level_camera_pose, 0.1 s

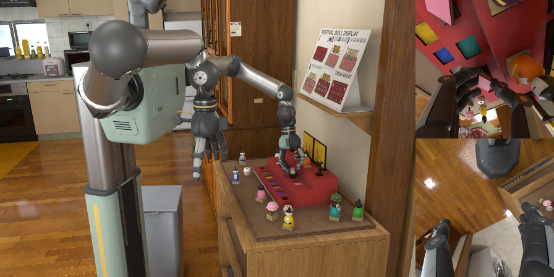R -15 358 901, 0 100 0, 36 0 93, 126, tips 0 -75 145, 23 74 147, 0 74 147, -23 74 147. L 336 601 1436, 9 97 -21, 92 -16 -35, 18, tips 0 18 145, 23 -15 147, 0 -18 147, -23 -13 145. Base. Camera 727, -1 30 95, 100 4 0
R496589475500600500536500593126t500500500i500500500m500500500r500500500 L584650609509597479592484465018t500500500i500500500m500500500r500500500 B500500500

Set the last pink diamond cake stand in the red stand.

L584651609509597479592484465003t500492497i500504499m500507498
